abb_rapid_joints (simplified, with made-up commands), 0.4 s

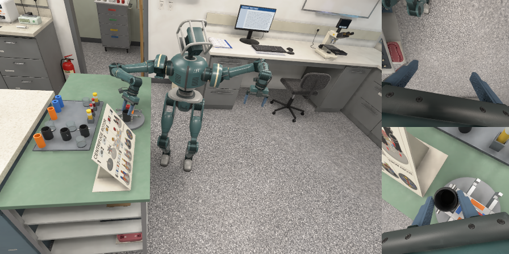R joints 77 69 -69 120 -115 96 79, 459 -353 143, 37 -24 -90, -55 -83 0, 50. L joints 11 115 4 100 117 -101 11, 335 473 284, 0 0 -100, 0 100 0, 110. Torso joints 379. Base. Camera 1546 64 1034, -76 1 -65, -9 99 13
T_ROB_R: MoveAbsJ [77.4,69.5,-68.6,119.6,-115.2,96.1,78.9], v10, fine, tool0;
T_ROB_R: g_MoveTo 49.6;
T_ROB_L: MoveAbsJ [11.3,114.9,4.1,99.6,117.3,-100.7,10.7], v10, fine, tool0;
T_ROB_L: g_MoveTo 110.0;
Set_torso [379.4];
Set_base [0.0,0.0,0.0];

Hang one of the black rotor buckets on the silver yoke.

T_ROB_R: MoveAbsJ [72.6,70.1,-70.8,120.0,-119.7,91.2,80.7], v150, fine, tool0;
T_ROB_R: g_MoveTo 40.0;
T_ROB_L: MoveAbsJ [11.4,114.9,4.0,99.6,117.2,-100.7,10.7], v10, fine, tool0;
Set_base [0.1,0.0,0.0];
